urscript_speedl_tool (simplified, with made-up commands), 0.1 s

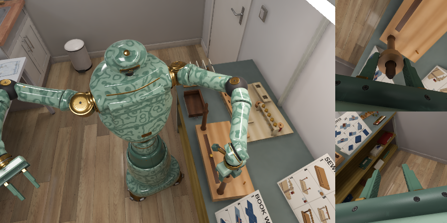R -531 780 268, 63 53 -56, -66 0 -75, 46. L 211 928 373, -1 100 -2, 88 1 48, 49. Base. Camera 1173, -3 79 62, 100 4 0

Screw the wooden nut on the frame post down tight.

right: speedl(in_tool([0.000, 0.000, 0.000, 0.00, 0.00, 0.00]), a=5)
right: rq_move(147)
left: speedl(in_tool([0.001, -0.009, 0.004, -0.02, -0.07, -0.04]), a=5)
left: rq_move(105)
set_base([0.000, 0.000, 0.00])
